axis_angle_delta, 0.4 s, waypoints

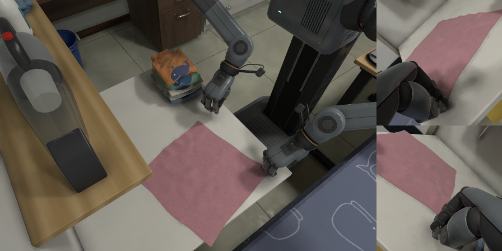R 464 14 780, 3 1 -100, 99 15 3, 0, tips 16 44 122, 24 52 125, 6 50 124, -13 52 121. L 458 270 756, 3 -2 -100, -98 21 -3, 0, tips 15 -44 123, 24 -52 125, 6 -52 124, -13 -47 121. Base. Camera 879 423 1496, -34 -47 -82, -81 58 0

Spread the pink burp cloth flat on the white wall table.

right position: 5.6 0.9 0.0; rotation: 0.64 -0.76 0.10 0.4; thumb: 0.2 0.9 -0.3; index: -0.1 -0.8 -0.3; middle: 0.0 -0.4 -0.1; ring: 0.0 0.0 0.0
left position: -0.1 0.0 -0.4; rotation: 0.23 0.95 0.21 0.4; thumb: 0.3 -1.3 -0.5; index: -0.1 1.0 -0.4; middle: 0.0 0.4 -0.2; ring: 0.0 0.0 0.0
base: 0.0 0.0 0.0
